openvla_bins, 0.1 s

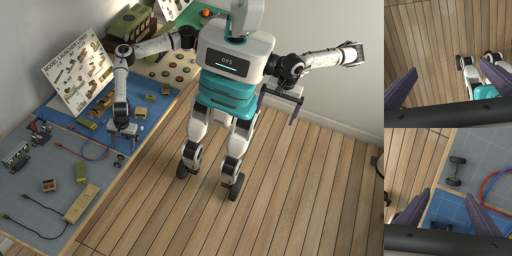R -321 95 1705, -8 67 74, -98 -20 7, 72. L 331 -50 1452, -9 67 74, -91 -35 22, 128. Base. Camera 2191, 9 -67 -74

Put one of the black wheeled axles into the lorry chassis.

128 126 124 129 123 123 143 128 128 128 128 128 128 255 128 128 128
